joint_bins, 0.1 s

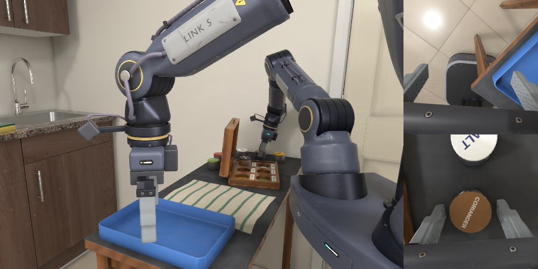R joints 87 44 -22 66 43 56 -104, 39 -763 40, 26 -9 -96, -33 -94 0, 68. L joints -21 43 -1 84 -21 62 31, 510 64 182, 0 0 -100, 0 -100 0, 110. Torso joints 522. Base. Camera 481 501 411, -12 -97 -21, -99 12 1

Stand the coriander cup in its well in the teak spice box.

128 128 128 128 128 128 128 95 128 128 128 128 128 128 128 255 128 128 128 128
